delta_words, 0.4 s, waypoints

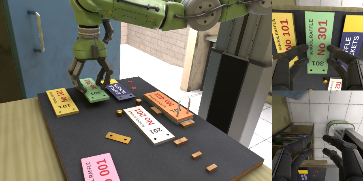R -153 220 981, 7 99 -12, 83 0 55, 23, tips 18 -20 147, 18 20 147, -18 20 147, -18 -20 147. L -126 273 590, 0 100 0, 86 0 51, 41, tips 18 29 146, 18 -29 146, -18 -29 146, -18 31 146. Base. Camera 1235, 2 43 90, 100 -6 0

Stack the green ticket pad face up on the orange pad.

R right 0 tipaway 0t500500500i500500500m500500500r500500500 L right 53 up 57 near 13 tipaway 0 close 15t500489498i500519495m500519495r500480495 B500500500
